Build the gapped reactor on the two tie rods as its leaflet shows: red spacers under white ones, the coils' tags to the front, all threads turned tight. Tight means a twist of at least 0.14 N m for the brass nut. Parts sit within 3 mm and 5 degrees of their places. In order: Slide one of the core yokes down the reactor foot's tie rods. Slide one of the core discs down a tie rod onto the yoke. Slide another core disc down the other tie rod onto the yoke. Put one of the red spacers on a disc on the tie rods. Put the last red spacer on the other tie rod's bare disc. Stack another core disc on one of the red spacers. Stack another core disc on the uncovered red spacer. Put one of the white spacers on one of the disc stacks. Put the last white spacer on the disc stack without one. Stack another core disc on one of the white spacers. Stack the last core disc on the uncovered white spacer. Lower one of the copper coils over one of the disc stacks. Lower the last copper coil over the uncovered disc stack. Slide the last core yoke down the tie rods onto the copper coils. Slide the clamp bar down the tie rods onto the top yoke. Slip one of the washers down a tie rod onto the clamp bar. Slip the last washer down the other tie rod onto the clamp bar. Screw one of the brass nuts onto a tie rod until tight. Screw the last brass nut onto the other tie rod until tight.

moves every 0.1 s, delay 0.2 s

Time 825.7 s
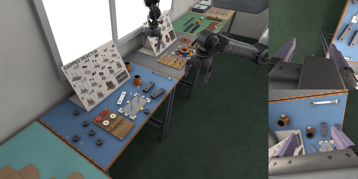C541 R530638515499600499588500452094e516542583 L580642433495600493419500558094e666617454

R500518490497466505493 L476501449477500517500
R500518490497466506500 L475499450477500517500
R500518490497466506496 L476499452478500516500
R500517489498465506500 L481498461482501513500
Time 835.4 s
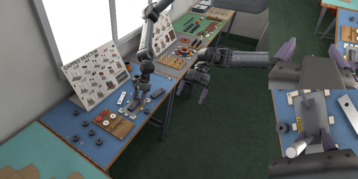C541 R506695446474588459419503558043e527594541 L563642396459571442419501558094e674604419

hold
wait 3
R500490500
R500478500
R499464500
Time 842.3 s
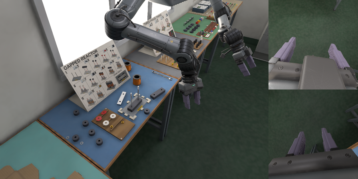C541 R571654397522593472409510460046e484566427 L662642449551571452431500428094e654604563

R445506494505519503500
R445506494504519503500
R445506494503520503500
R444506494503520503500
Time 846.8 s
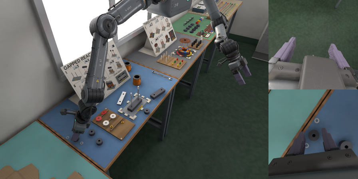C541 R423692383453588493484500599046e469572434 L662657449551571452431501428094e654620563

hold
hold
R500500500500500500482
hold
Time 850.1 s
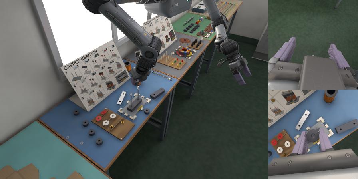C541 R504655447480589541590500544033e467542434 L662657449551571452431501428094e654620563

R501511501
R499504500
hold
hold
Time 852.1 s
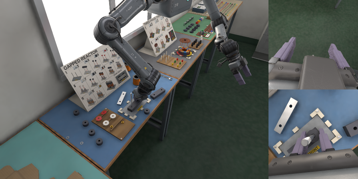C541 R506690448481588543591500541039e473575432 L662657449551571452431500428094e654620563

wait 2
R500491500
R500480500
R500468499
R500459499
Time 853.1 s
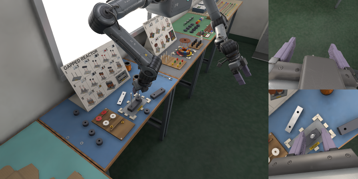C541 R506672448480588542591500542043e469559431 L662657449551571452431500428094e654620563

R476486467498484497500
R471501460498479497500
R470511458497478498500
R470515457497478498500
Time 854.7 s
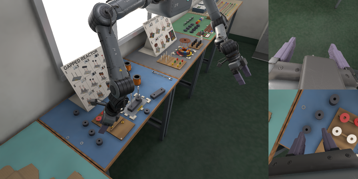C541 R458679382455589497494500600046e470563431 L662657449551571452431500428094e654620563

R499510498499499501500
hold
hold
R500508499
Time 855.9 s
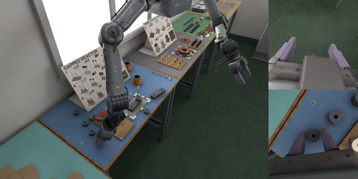C541 R454696377453588492484500599046e476581432 L662657449551571452431501428094e654620563

R500500500
hold
R500498500
R500490500
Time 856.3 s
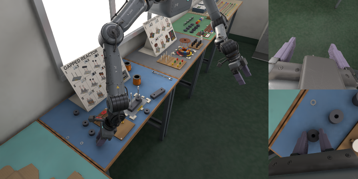C541 R454696376453588492483500599032e476581432 L662657449551571452431501428094e654620563

R501481502500502499500
R507474511499508497500
R515471521499514496500
R523473532500520495500
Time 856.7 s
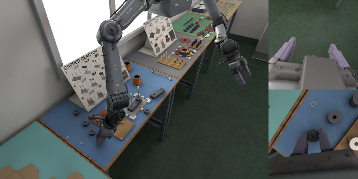C541 R455692377454588492484500599031e474577432 L662657449551571452431501428094e654620563

R528475539500525495500
R529476542500528496500
R529477542501528496500
R530477543502528497500
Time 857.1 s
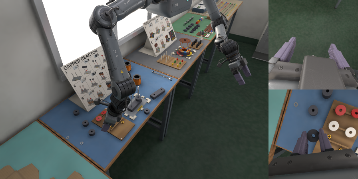C541 R464680390459591503513503599031e469562432 L662657449551571452431500428094e654620563

R530476543503528499500
R530476542503528500500
R530476542503528501500
R529476542504528502500e497486504
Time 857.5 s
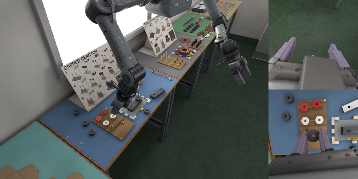C541 R477669408467592520553500585031e468550432 L662657449551571452431501428094e654620563

R528478540504527503500
R524484533504522503500
R518493525504516502500
R512505514503510501500
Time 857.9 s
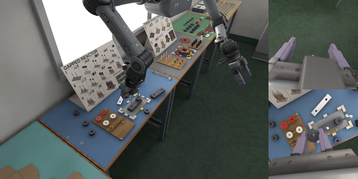C541 R489660424475591534580500560031e467543433 L662657449551571452431501428094e654620563

R506513506501505501500
R502509502
R500503501
hold
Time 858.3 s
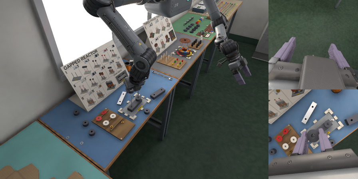C541 R496660434480588543591500541031e468546433 L662657449551571452431501428094e654620563

hold
R500503499
R500508499
R500512500
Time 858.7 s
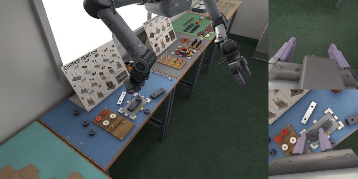C541 R496661434480588542591501541031e468546433 L662657449551571452431501428094e654620563

R500515500
R500522500
R500529500
R500532500
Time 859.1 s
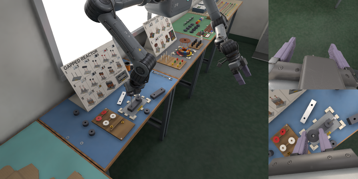C541 R496666434480588543591501541031e468551432 L662657449551571452431501428094e654620563

R500533500
R500531500
R500528500
R500521499
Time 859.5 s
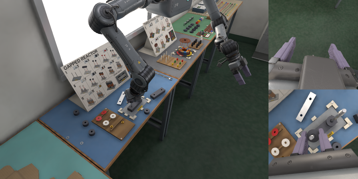C541 R496680434480588543591500541031e470563431 L662657449551571452431501428094e654620563

R500513500500500500512
R500506500
hold
hold
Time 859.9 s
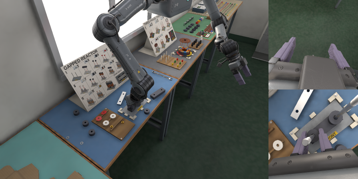C541 R496690434480588543591500541031e472572432 L662657449551571452431501428094e654620563

hold
hold
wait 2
R500491500
R500480500
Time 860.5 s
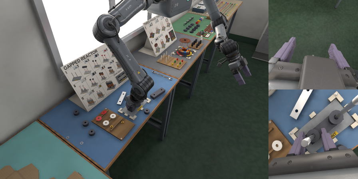C541 R496690434480588543591500541043e472572432 L662657449551571452431501428094e654620563

R499468499
R500459499
R500454500
R499454500
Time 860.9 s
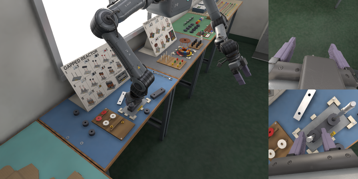C541 R496682434480588542591501541043e470565431 L662657449551571452431501428094e654620563

R496456498500499498500
R491460496499497497500
R482474492497495495500
R473492488494492493500
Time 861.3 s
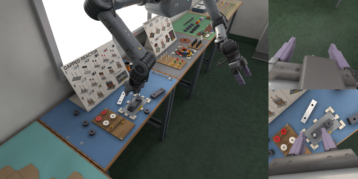C541 R495664433480589542591500541043e468545433 L662657449551571452431500428094e654620563

R466511485493490492500
R462525482492489491500
R461531482490488491500
R461532482490487492500
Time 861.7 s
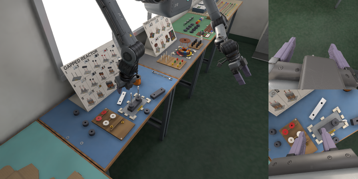C541 R486655429484593534586496551043e467530437 L662657449551571452431500428094e654620563

R461532482490487493500
R462532482489488493500
R463531482489488493500
R466528484490489494500
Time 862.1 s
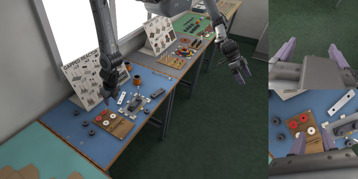C541 R468669421492598519574493567043e466532437 L662657449551571452431500428094e654620563

R474521488493492496500
R484514492495494498500
R493507496
R498503499
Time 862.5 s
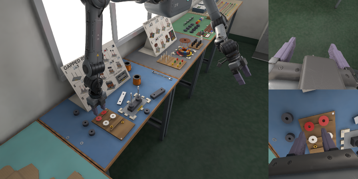C541 R452682414499600504561498579043e465541436 L662657449551571452431500428094e654620563

hold
hold
R500506500499500500497
R500513500499500500496
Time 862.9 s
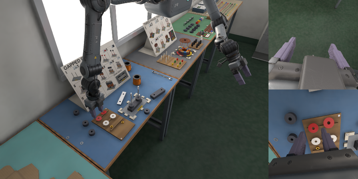C541 R450685413500600500558500581043e464543436 L662657449551571452431500428094e654620563

R501520501
R500521500
R500516500
R500509500
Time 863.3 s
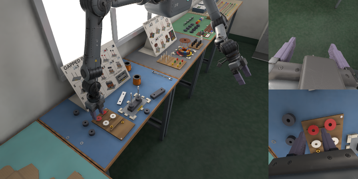C541 R450690413500600500558500581041e464548435 L662657449551571452431501428094e654620563

R500504500
hold
hold
R499500500500500500497
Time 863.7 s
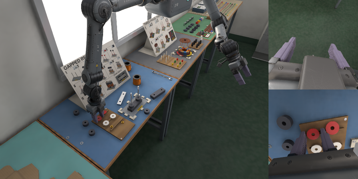C541 R450695413500600500558500581039e465553435 L662657449551571452431501428094e654620563

hold
R500500500500500500496
hold
R500500499500500500497
hold
R500500500500500500497
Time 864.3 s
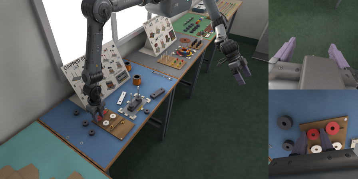C541 R450695413500600500558500581035e465553435 L662657449551571452431501428094e654620563

hold
R500495500
R500485500500500500496
R501473501500500500508
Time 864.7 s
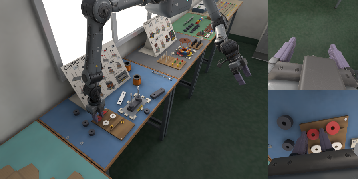C541 R450695413500600500558500581033e465553435 L662657449551571452431501428094e654620563

R504461502500501500500
R511456506501503500500
R520459512501505500500
R530467519500508499500
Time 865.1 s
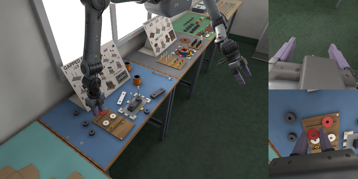C541 R451681413500600499559501581033e465542436 L662657449551571452431500428094e654620563

R538477525500510499500
R544486527501512500500
R546490528501512500500
R546492529500512500500
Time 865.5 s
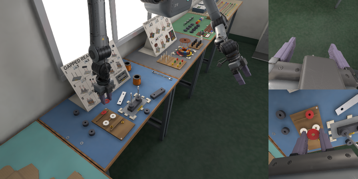C541 R465667422500600499569500572033e466525440 L662657449551571452431501428094e654620563

R546493529500512500500
R547493529500512499500
R546493529501512499500
R542493527501511500500
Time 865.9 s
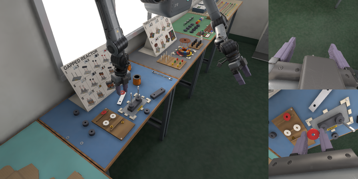C541 R486664435500600499582501558034e466521442 L662657449551571452431501428094e654620563

R537494523500510500500
R528498517500507500500
R515505509500504500500
R506507504
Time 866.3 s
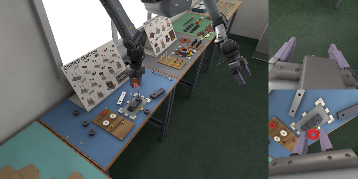C541 R504661446500600500590500544034e465525440 L662657449551571452431501428094e654620563

hold
hold
hold
R500504499
R500509499
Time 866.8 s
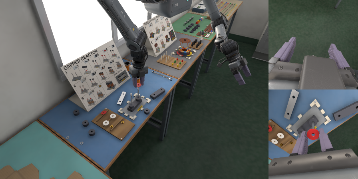C541 R507663448500600500591500541033e465530438 L662657449551571452431501428094e654620563

R500512500
R499516500
R500524500
R500530500
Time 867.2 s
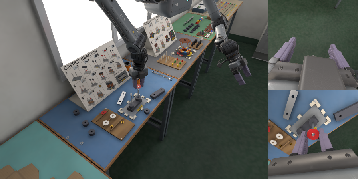C541 R507666447500600500591500542033e465533437 L662657449551571452431501428094e654620563

R500532500
R500530500
R500522500
R500513500500500500510
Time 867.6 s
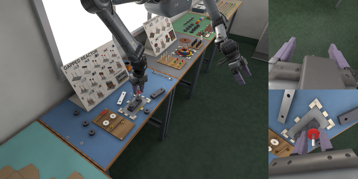C541 R507679447500600500591500542033e465545434 L662657449551571452431501428094e654620563

R500506499
hold
hold
hold
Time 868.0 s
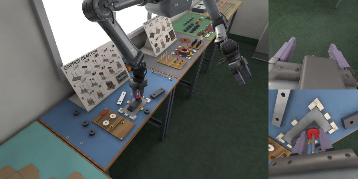C541 R507686447500600500591500542033e466552434 L662657449551571452431501428094e654620563

hold
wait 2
R500491500
R500480500
R500469500
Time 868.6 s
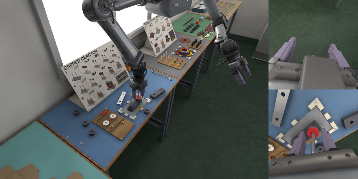C541 R507686447500600500591500542043e466552434 L662657449551571452431501428094e654620563

R499461500
R498456500e496455513
R496456498500500499500
R488465495499498498500
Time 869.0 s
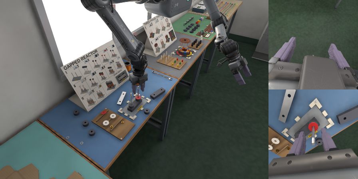C541 R507672447500600500591500542043e465539436 L662657449551571452431501428094e654620563

R479477491498497496500
R470495487497496495500
R463511483495494494500
R460520483495494493500
